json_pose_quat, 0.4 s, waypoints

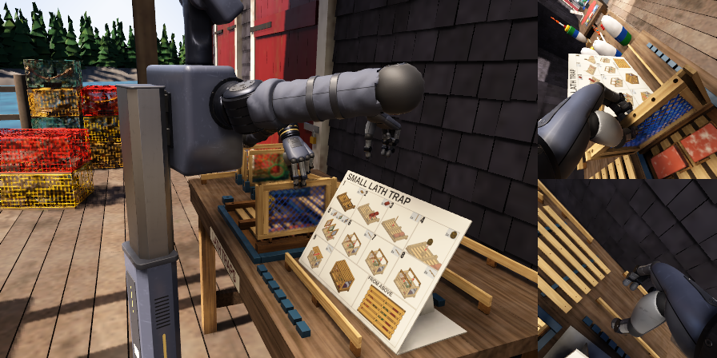R 490 -251 311, -2 0 -100, 100 1 -2, 59, tips 15 10 124, 24 84 125, 6 84 125, -10 40 66, -22 39 59. L 294 -127 217, 14 -5 -99, 30 95 -1, 13, tips 15 -32 125, 24 -61 125, 5 -59 125, -10 -43 56, -22 -42 51. Base. Camera -408 -1009 545, 54 80 -27, 83 -56 2
{"right": {"position": [0.490, -0.251, 0.311], "rotation": [0.007, -0.705, -0.709, 0.006], "gripper": 0.059, "thumb": [0.015, 0.010, 0.124], "index": [0.024, 0.084, 0.125], "middle": [0.006, 0.084, 0.125], "ring": [-0.010, 0.040, 0.066], "little": [-0.022, 0.039, 0.059]}, "left": {"position": [0.294, -0.127, 0.217], "rotation": [0.075, 0.153, 0.985, -0.015], "gripper": 0.013, "thumb": [0.015, -0.032, 0.125], "index": [0.024, -0.061, 0.125], "middle": [0.005, -0.059, 0.125], "ring": [-0.010, -0.043, 0.056], "little": [-0.022, -0.042, 0.051]}, "base": [0.000, 0.000, 0.000]}

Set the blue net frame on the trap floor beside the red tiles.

{"right": {"gripper": 0.060, "ring": [-0.010, 0.041, 0.066], "little": [-0.021, 0.039, 0.060]}, "left": {"position": [0.294, -0.126, 0.209], "gripper": 0.000, "thumb": [0.015, -0.052, 0.118], "index": [0.022, -0.052, 0.122], "middle": [0.005, -0.046, 0.118]}, "base": [0.001, 0.000, -0.001]}
